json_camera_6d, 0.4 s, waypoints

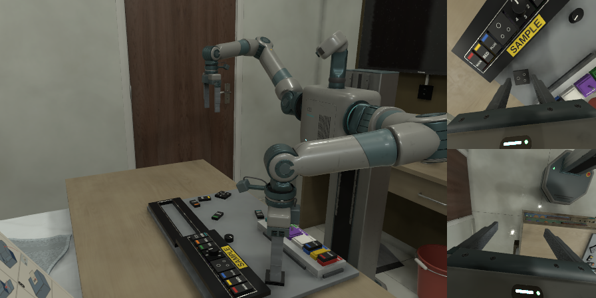R -58 -206 1721, 0 96 28, 40 26 -88, 128. L 123 277 815, 0 96 29, 17 -28 94, 56. Base. Camera 545, 1 -96 -28
{"right": {"position": [-0.058, -0.206, 1.721], "rotation": [0.916, -0.110, 0.386, 0.402, 0.260, -0.878], "gripper": 0.128}, "left": {"position": [0.123, 0.277, 0.815], "rotation": [-0.985, -0.054, 0.165, 0.173, -0.284, 0.943], "gripper": 0.056}, "base": [0.000, 0.000, 0.000]}

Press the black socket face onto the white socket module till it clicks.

{"right": {"position": [-0.058, -0.205, 1.721], "rotation": [0.916, -0.109, 0.387, 0.402, 0.260, -0.878], "gripper": 0.128}, "left": {"position": [0.122, 0.294, 0.821], "rotation": [-0.985, -0.054, 0.166, 0.175, -0.284, 0.943], "gripper": 0.056}, "base": [0.000, 0.000, 0.000]}
